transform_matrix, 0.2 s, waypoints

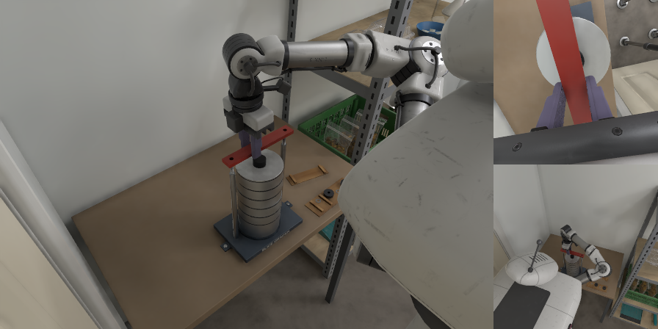R 584 25 303, -1 -7 -100, -100 -1 1, 27. Base. Camera 116 394 809, 58 -44 -68, -62 -79 -2
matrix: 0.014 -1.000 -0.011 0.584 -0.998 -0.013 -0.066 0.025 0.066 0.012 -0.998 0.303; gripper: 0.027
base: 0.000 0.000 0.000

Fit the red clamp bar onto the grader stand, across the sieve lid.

matrix: 0.015 -1.000 -0.010 0.583 -0.998 -0.014 -0.067 0.025 0.067 0.011 -0.998 0.296; gripper: 0.000
